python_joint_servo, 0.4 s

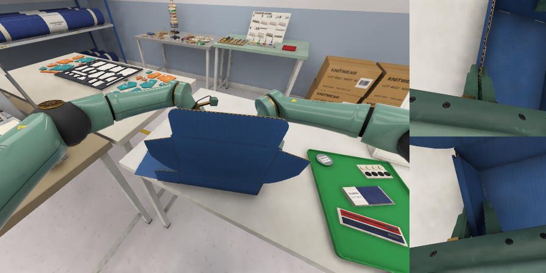R joints 100 22 -104 75 -103 106 -161, 505 -120 847, -37 3 -93, 5 100 2, 20. L joints 94 21 -93 65 -91 75 -76, 610 43 862, -2 -49 -87, -100 4 0, 3. Torso joints 249. Base. Head 7 44. Camera 185 10 1287, 71 9 -69, 13 -99 0
right.servo_j([1.752, 0.385, -1.822, 1.317, -1.789, 1.847, -2.802])
right.gripper.move(0.020)
left.servo_j([1.642, 0.365, -1.619, 1.135, -1.584, 1.302, -1.328])
left.gripper.move(0.003)
torso.move(0.249)
base.move(0.000, 0.000, 0.000)
head.move(0.126, 0.767)

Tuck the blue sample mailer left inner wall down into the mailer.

right.servo_j([1.765, 0.374, -1.827, 1.308, -1.788, 1.866, -2.800])
right.gripper.move(0.009)
left.servo_j([1.634, 0.362, -1.622, 1.130, -1.585, 1.297, -1.331])
left.gripper.move(0.000)
